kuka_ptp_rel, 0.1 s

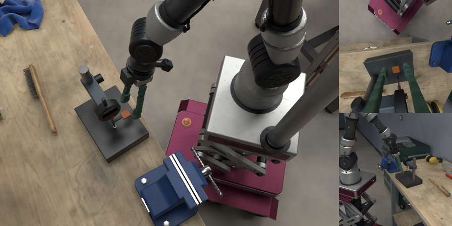R joints -21 7 4 134 15 24 -38, 387 195 113, 17 22 -96, -77 64 0, 46. Torso joints 177. Camera 191 518 907, 10 -38 -92, -96 -27 1

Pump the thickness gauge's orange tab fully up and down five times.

PTP_REL {A1 -0.36, A2 1.70, A3 0.12, A4 -0.47, A5 0.15, A6 -1.16, A7 0.17}
GRIP(38.3)
